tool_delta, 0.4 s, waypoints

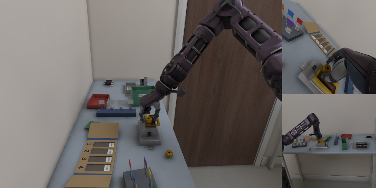R 39 385 632, 0 100 -1, -98 0 -21, 20, tips 12 16 105, 16 61 106, 5 36 60, -8 33 53, -17 32 47. Base. Camera 476, 1 41 91, 100 -3 0

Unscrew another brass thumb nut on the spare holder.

R498499500500499617499t500500500i497501500m499500502r499500502l500500502 B500500500
